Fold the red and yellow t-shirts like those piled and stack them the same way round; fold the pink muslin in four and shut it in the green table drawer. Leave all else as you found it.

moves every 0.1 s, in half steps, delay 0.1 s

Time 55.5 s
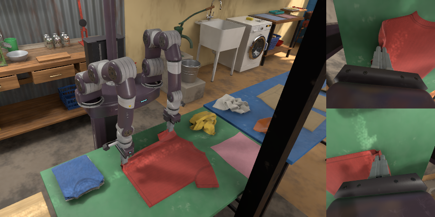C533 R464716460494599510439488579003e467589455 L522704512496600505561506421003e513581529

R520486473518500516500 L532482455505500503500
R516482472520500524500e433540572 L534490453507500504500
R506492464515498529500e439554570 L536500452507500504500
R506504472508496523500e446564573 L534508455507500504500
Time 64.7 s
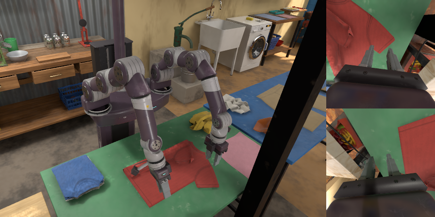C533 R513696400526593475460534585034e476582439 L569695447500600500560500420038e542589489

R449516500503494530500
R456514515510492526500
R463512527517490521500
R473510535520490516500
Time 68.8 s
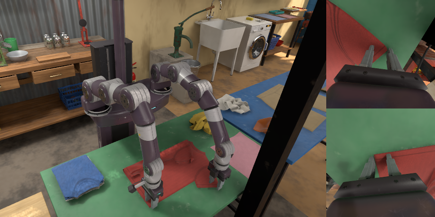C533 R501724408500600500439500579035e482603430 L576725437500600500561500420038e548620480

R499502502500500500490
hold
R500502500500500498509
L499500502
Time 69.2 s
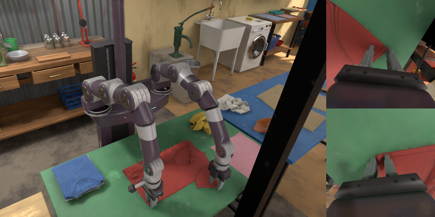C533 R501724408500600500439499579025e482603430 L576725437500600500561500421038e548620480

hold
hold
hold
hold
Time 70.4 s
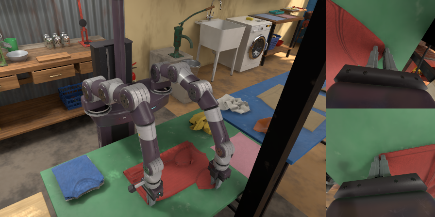C533 R501724408500600500439500579006e482603430 L576725437500600500561500421009e548620480

L500504500500500500495
L500504500500500500495
L499504502500500498495
L499504502
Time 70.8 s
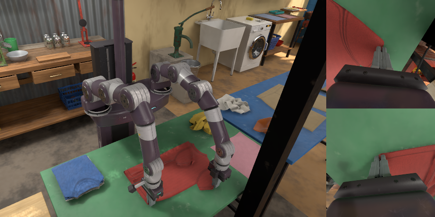C533 R501724408500600500439500579006e482604430 L576725437500600500561500421003e549621480

R499502502
hold
R498504500
hold
hold
hold
hold
hold
hold
hold
R499504502
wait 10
L499506502
hold
L499504502
hold
hold
hold
hold
hold
hold
hold
hold
hold
L499506502
hold
L499504502
hold
hold
hold
hold
hold
hold
hold
L499506502
hold
hold
R499502502500500498500 L495498505
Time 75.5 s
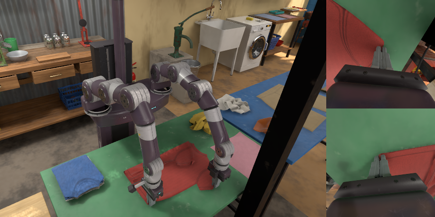C533 R501724408500600500439500579006e482603430 L576725437500600500561500421003e548620480

R497500505497500497500 L492488510498500500500
R494494508495500497500 L489476515496500499500
R492490510495500495500 L485464522495500497500
R493484512494502493500 L478454530495502497500
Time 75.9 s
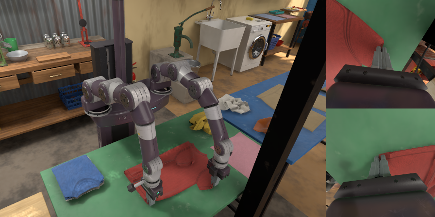C533 R500723409501600498439502579005e482602431 L575723438501600498561498421003e548615481

R489482513492502492500 L475450533495502497500
R489482515492500492500 L472452538495500497500
R487482515492500494500 L469454542495500497500
R485482516490500494500 L466458545495500497500
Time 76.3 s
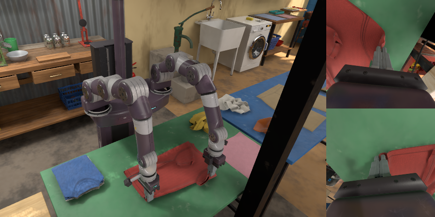C533 R498720411507599493440510579005e480597432 L570713445503600494560493421003e544600486

R486484518490500494500 L464462546495500497500
R486488520492500492500 L464468548496500499500
R486488518492500492500 L463474550496500499500
R484490518492500494500 L463480550495500497500
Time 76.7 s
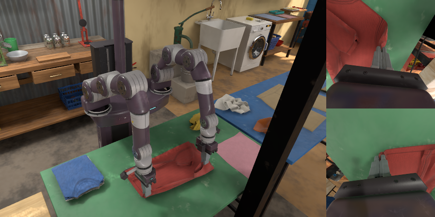C533 R495717415513598486441519578005e479592434 L562704455506599490560488421003e539588493

R486492520492500494500 L461486551495500497500
R486496520492500492500 L461494553495500497500
R484498518492500492500 L463500552495500497500
R484500518492500494500e501504498 L463504550496500499500e478496530
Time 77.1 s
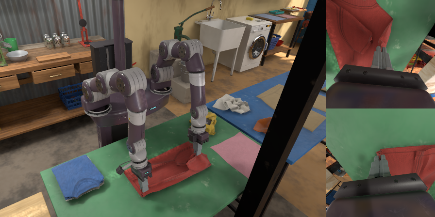C533 R492715419518596480442527577005e478591435 L554701466509599485560483422003e534580499

R486500518490500492500 L463508550496500499500
R486502520490500492500 L463516550493500498500
R486504520492500492500 L464524548493500498500
R486508518492500494500 L465530543494500499500
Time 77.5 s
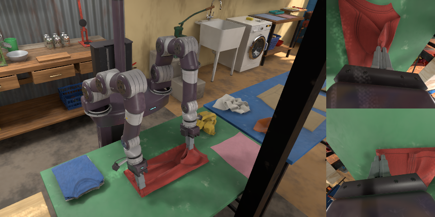C533 R489715423524593473444536575005e479593435 L545704477511598481560478423003e530580505

R487508513492500494500 L470532538495500497500
R490506511492500494500 L483524531
R494504508 L486516520498502499500
R496504507498500499500 L487514513496502501500
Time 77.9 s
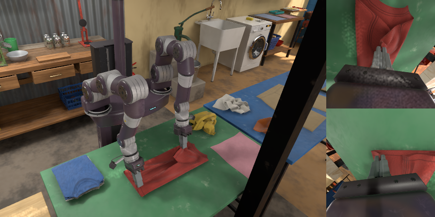C533 R487717426529590468446543573005e480598433 L540710485513597478559475424003e529585504

R498504507497500497500 L489512513496500501500
R495502505497500497500 L489512515498500499500
R493502506495500497500 L487516515498500499500
R494506508495500495500 L486524518496500499500
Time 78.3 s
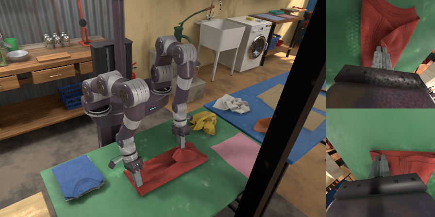C533 R486718427530589467447545572005e481600433 L537713488513596475559473424003e529588503

R496508507495500495500 L486526518496500499500
R496506507495500497500 L489520515498500499500
R497502505e494508508 L494512510498500499500e468514557
Re489502507 L495506505e444508608
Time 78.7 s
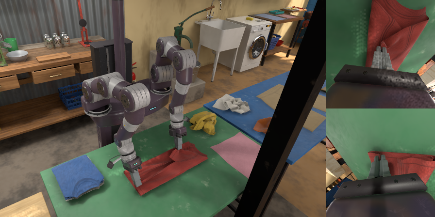C533 R485719428533587463448549570005e482605432 L534718491514595473558470424003e530594501

R497498505
Re493500504
hold
L502500500
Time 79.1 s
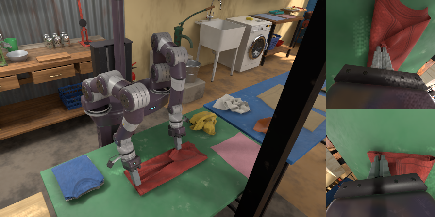C533 R484720429533587463448549570005e482605433 L534719492514595472558469425003e522595514

hold
hold
hold
hold
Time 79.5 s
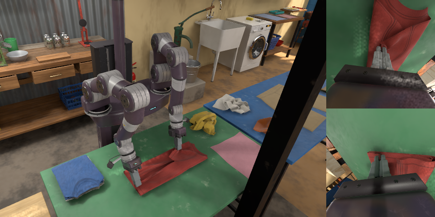C533 R485720428533587463448549570005e481605433 L534719492514595473558470425003e523595514

R500498500500500498535 L498498500500500500537
hold
Le504500493
hold
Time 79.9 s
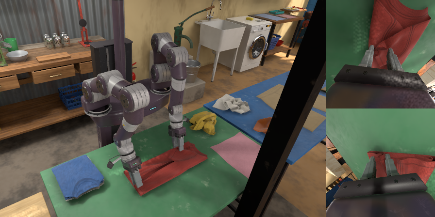C533 R485720428534587463449550570040e481605433 L534719492514595473558470425040e522595514

hold
R499500502
R497498503 L499498504e503498495
R497498503e498500499 L497498505e505498488
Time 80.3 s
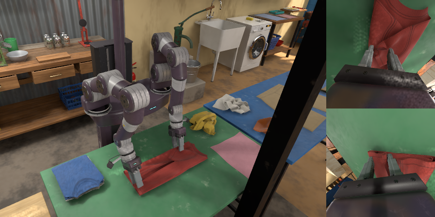C533 R485720428534587463449550570040e481605433 L534719492514595473558470425040e523595513

R497498503e495498505 L497496503e505498488
R497496505 L497496503e502496493
R497494505e499498502 L497496505e504496493
R495494505 L496494507
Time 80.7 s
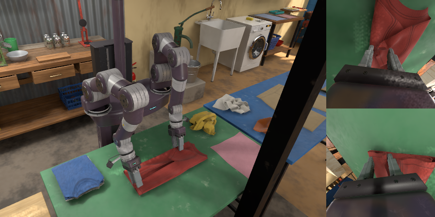C533 R484719429534587463449550570040e481605433 L534719492514595473558470425040e524594512

R496494507 L496494507
R494490508 L494492508
R494488508 L494488508
R496488507500500502500 L495486505
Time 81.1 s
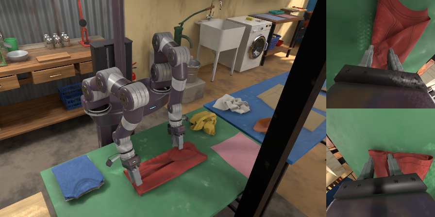C533 R483718430534587463449550570040e481604434 L533718493514595473558470425040e524593511

R497486505503500503500 L497486503504502501500
R497484503507500504500 L499482502509506502500
R499482502509502504500 L498478500511508503500
R499478502510502506500 L498472500511506503500
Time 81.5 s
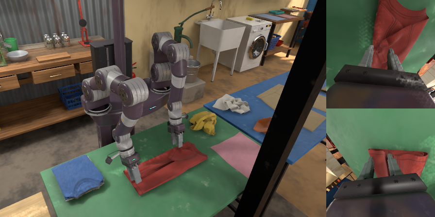C533 R483715431532588465448547571040e480599435 L532714494513596475557473423040e523589512

R497476503510502508500e480452521 L500468498511508503500e505466486
R495472503512506507500 L499464496514510505500
R493470504514512507500 L500460490514512505500
R489466505514516507500 L503452479511514503500
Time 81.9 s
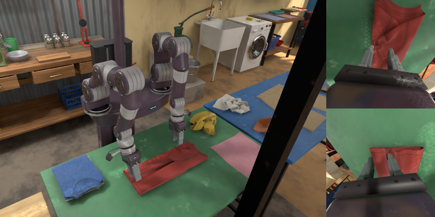C533 R482710431526592472448538576040e476589438 L532707493508598484553482417040e523582512

R485464508516518506500e470448530 L505446468511516503500e499456488
R485464506516520506500e464452531 L502448458511516503500e500460482
R483466506516522508500 L499454453511516503500
R483472506516524508500 L495462452509522504500
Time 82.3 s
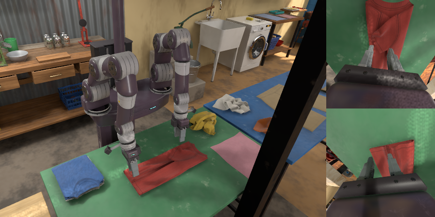C533 R479703432518596480457526586040e470578444 L533696487504600492543491410040e522573511

R481476507518528508500 L491470453507528502500
R483478506519532510500 L486476450504530501500
R481482507517532510500 L482480451504530501500
R483486506514526509500 L481486455504526501500
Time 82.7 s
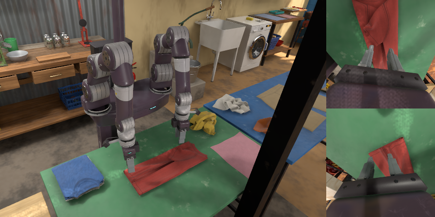C533 R475697434508599490475512596040e465572447 L532689475501600497525497403040e520570508

R484490504512522507500 L482490461502522501500
R489494505510518506500 L485494471500518502500
R491496504507512504500 L489498478500512500500
R495498503 L493498489500506500500
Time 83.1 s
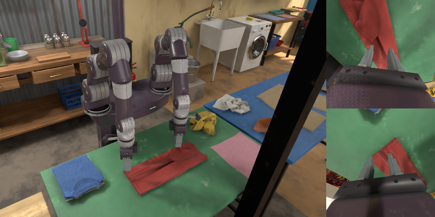C533 R472695434502600498492502600040e463570446 L528687466500600500507500400040e518571503

R499498502500502500500 L498498499
hold
hold
hold
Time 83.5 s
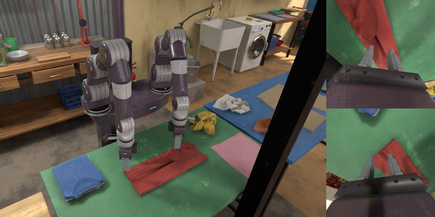C533 R472695434501600500495500600040e463570446 L527687465500600500504500400040e517572502

hold
B499502497
B494510484
B488520466
B483528454
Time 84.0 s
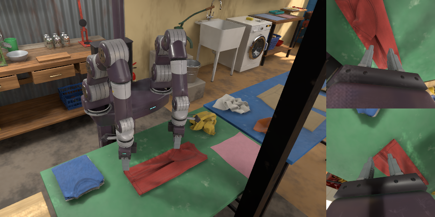C533 R470695435501600500497500600040e462570448 L527688464500600500502500400040e518572503

B482530452
B485525459
B491515475
hold
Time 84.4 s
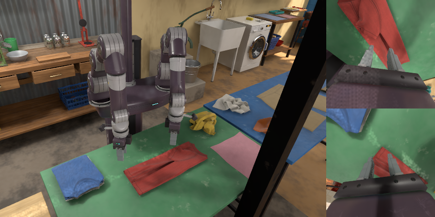C533 R464694449501600499511501599040e457570461 L523687471500600500489500401040e519572508

hold
hold
hold
hold
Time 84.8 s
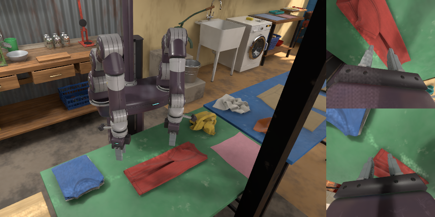C533 R463695449501600500512500599040e456570463 L523688469500600500487500401040e520572509

hold
hold
hold
hold
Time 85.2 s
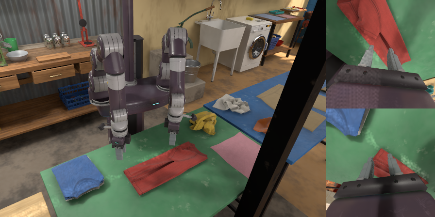C533 R463695450501600500512500599040e456570463 L523687470500600500487500401040e520572509

hold
R500498502500504500500e497504511 L496498491500504500500e497510503
R502500501500510500500 L490500478500510500500
R504502501500516500500 L485500463500516500500
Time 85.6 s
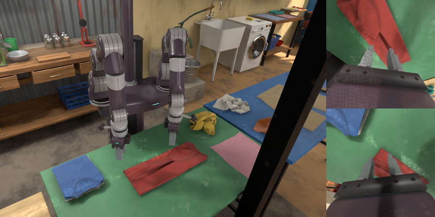C533 R463695449501600500514500599040e456570463 L523687469500600500486500401040e519573509

R508504498500520500500 L479500447498522500500
R508508498500524500500 L473506441500524500500
R506510501500528500500 L469508438500526500500
R506510501500528500500 L465512439498528500500
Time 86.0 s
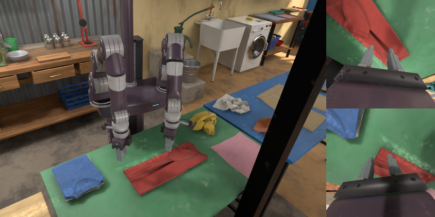C533 R464696449501600500528500596040e457571463 L518688458500600501471501404040e517577502

R509510502500526500500 L463512439498528500500
R507510502500526502500 L461514441498528500500
R507512502500528502500 L458516444498528500500
R507514502500528500500 L454520445498528500500
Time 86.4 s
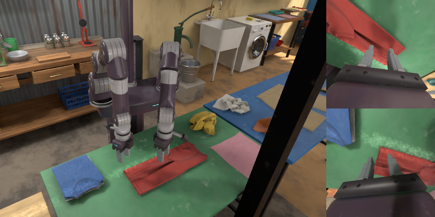C533 R466699449500600500548500588040e459574461 L510691444500600501451501413040e513585493

R505516503500528500500 L454526447498528500500
R506516501500528500500 L451532450496528501500
R507518502498526500500 L449538453496526501500
R505518503498524500500 L453540458498524500500
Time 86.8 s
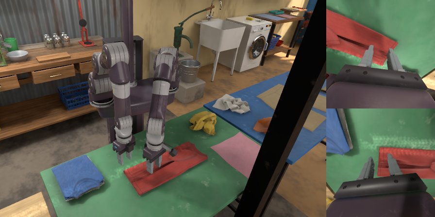C533 R467703449500600501566500575040e462577459 L500697431500600501434501425040e507596485

R505516503498522500500 L456538463498522500500
R503512503500518500500 L464530472498518500500
R501508504500512500500 L475522481499512502500
R501504504 L488510493
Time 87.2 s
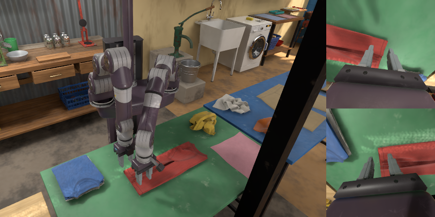C533 R468707449500600500578500563040e464581458 L491706423501600501422501437040e502610479

R501500504498502500500 L496502501498502500500
L500498502
R500498502 L500498502498500500500
hold
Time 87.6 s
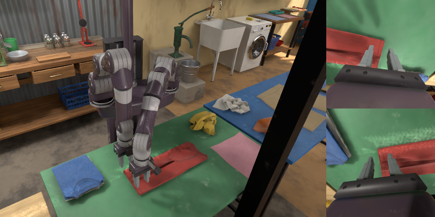C533 R468707449500600500580500561040e464581457 L489707422500600501420501440040e501612479

hold
hold
hold
R501498504 L503496503
R503498505
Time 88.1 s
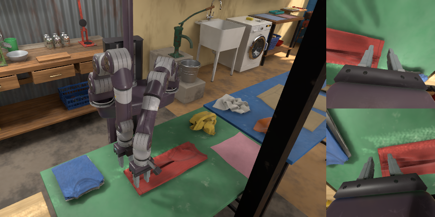C533 R468707449500600500580500561040e464581457 L489707422500600500420500439040e501612479

hold
R500498502
R500498502500500500500
hold
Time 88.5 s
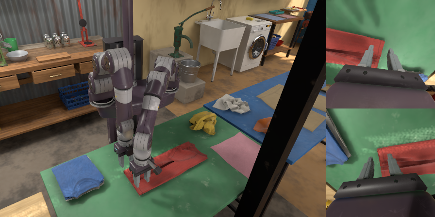C533 R469707449500600500580500561040e464581458 L489707422500600500420500439040e501611479

R501508504 L500508502
R501524506 L501524504
R503536505 L501536504
R505540505 L501544506
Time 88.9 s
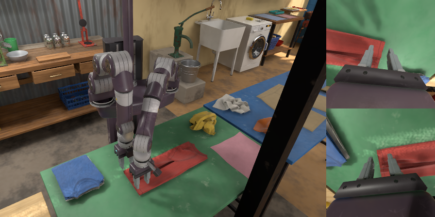C533 R469711450500600500580500561040e465584457 L489711422500600500420500439040e501613478

R506540507 L501544504
R504538507 L501540506
R503528505 L499528504
L499512504
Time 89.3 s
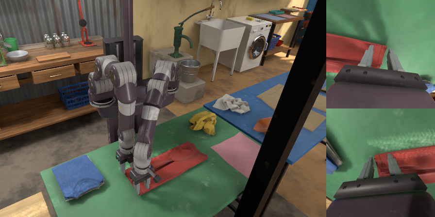C533 R470720451500600500580500561040e469593453 L490721423500600500420500439040e501620477

R500500502
hold
hold
R500500502 L502500501
R500502502 L502502501
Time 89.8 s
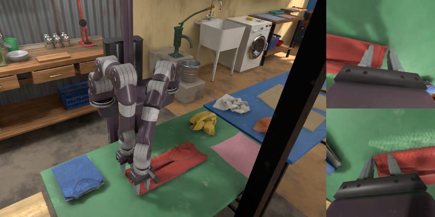C533 R470721450500600500579500561040e469594453 L489721423500600500420500439040e501622477

L500504502
R500502502 L500506502
R500504502 L500506502
L500504502
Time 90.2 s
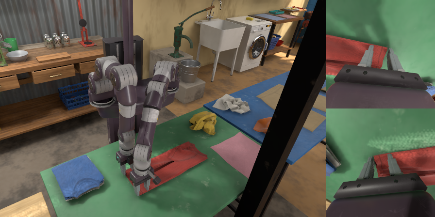C533 R470722450500600500580500561040e469595452 L490723423500600500420500439040e501623477

R500502502 L500502502
L500504502
R500502502 L500504502
R500502502 L500504502
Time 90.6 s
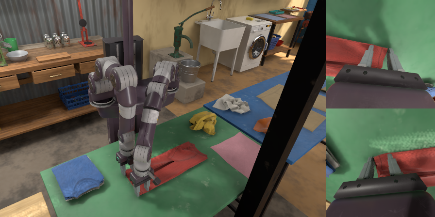C533 R470723450500600500580500561040e469596452 L490724423500600500420500439040e501624477

R500502502
hold
hold
R500500502500500500490 L500502502500500500490
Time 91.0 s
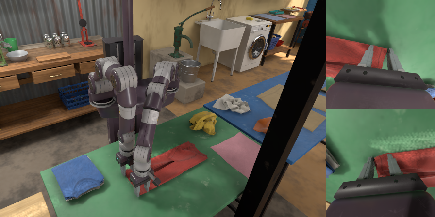C533 R470723450500600500580500561040e470596452 L490725423500600500420500439040e501624477

R500500502500500500490 L500502502500500500490
R500502502500500500490 L500504502500500500490
R499502502500500500490 L499504502500500500490
R499502502500500502490 L499502502498500500490
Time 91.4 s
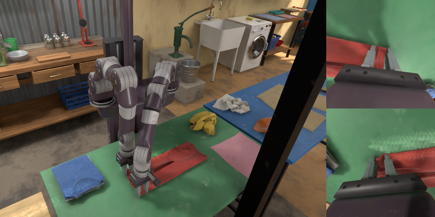C533 R470723450500600500580500561020e470597452 L490725422500600500421501439031e501625477

R500502502500500502490 L500504502498500500490
R500502502500500500492 L500504502500500502490
R499502502500500500495 L500504502500500502490
R499502502 L500504502500500500494
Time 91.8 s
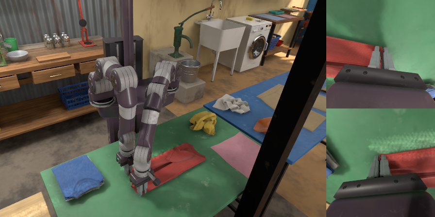C533 R470723450500600500580500561006e470597452 L490725423500600500421500439009e501625477

L499504502500500500495
hold
R499504502
hold
L501504504498500500490
hold
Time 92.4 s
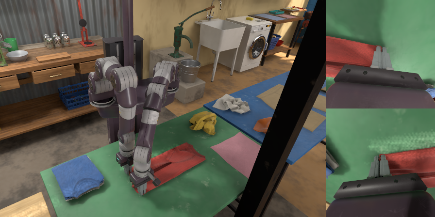C533 R470723450500600500579500561006e470597452 L489725422500600500420500439004e501625477

R499502502
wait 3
R500504502
hold
L500506502
R499502502
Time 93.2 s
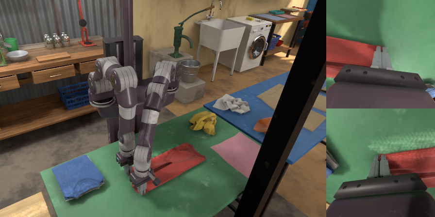C533 R470723450500600500579500561006e470597452 L489725423500600500420500440004e501625477

hold
hold
R500504502 L500504502
hold
hold
R499502502
hold
hold
R500504502
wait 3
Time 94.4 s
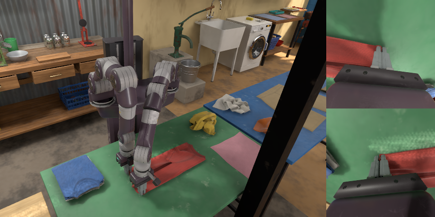C533 R470723450500600500579500561006e470597452 L489725422500600500420500440004e501625477

R499502502
hold
hold
R500504502
hold
L500506502
hold
R499502502
L500504502
R500504502
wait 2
